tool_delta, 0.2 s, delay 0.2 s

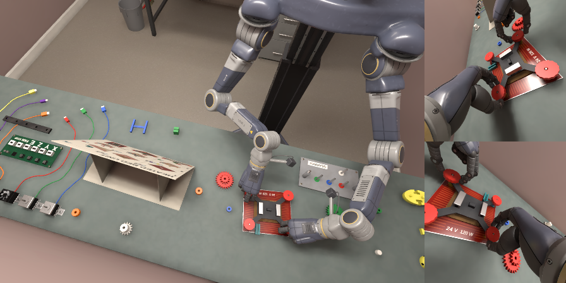R 180 875 249, 0 100 0, -34 0 -94, 37, tips 16 21 124, 24 72 125, 6 73 125, -10 43 56, -22 42 51. L 317 874 110, 0 100 0, 100 0 0, 36, tips 15 -21 124, 24 -72 126, 6 -72 125, -10 -43 56, -22 -42 51. Base. Camera 921, 3 88 47, 100 -3 0

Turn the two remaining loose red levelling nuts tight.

R500502498500500463510t500495500i500505500m500504500r500500501l501500500 L501500501499500467510t500505500i499495500m500495500r500500501l501500500 B500500500
